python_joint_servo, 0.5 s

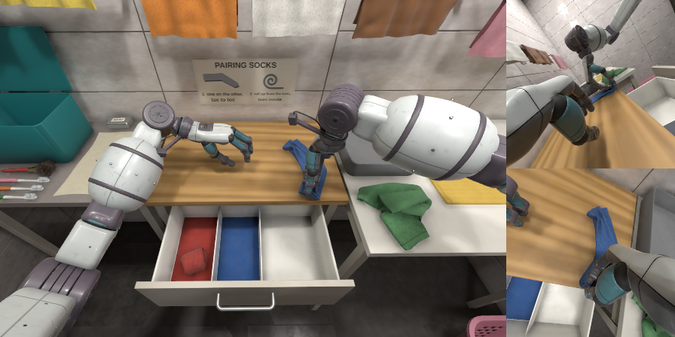R joints 90 50 -73 112 71 -92 76, 609 -162 883, -54 16 -83, 79 -24 -56, 2, tips 22 48 152, 30 70 153, 6 71 153. L joints 58 24 -22 91 94 -80 -61, 708 47 899, 0 -50 -87, 0 87 -50, 36, tips 21 -30 153, 30 -86 154, 6 -86 154. Torso joints 452. Base. Head 0 48. Camera 209 0 1408, 67 0 -74, 0 -100 0
right.servo_j([1.577, 0.865, -1.280, 1.955, 1.235, -1.614, 1.334])
right.gripper.move(0.002)
right.move_thumb(0.022, 0.048, 0.152)
right.move_index(0.030, 0.070, 0.153)
right.move_middle(0.006, 0.071, 0.153)
left.servo_j([1.007, 0.422, -0.379, 1.587, 1.642, -1.394, -1.066])
left.gripper.move(0.036)
left.move_thumb(0.021, -0.030, 0.153)
left.move_index(0.030, -0.086, 0.154)
left.move_middle(0.006, -0.086, 0.154)
torso.move(0.452)
base.move(0.000, 0.000, 0.000)
head.move(0.000, 0.837)

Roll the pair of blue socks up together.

right.servo_j([1.587, 0.870, -1.296, 1.959, 1.172, -1.591, 1.357])
right.gripper.move(0.001)
right.move_middle(0.006, 0.072, 0.154)
left.servo_j([1.004, 0.421, -0.380, 1.582, 1.642, -1.394, -1.070])
left.move_thumb(0.021, -0.029, 0.153)
left.move_middle(0.006, -0.086, 0.155)
torso.move(0.454)
head.move(0.000, 0.835)
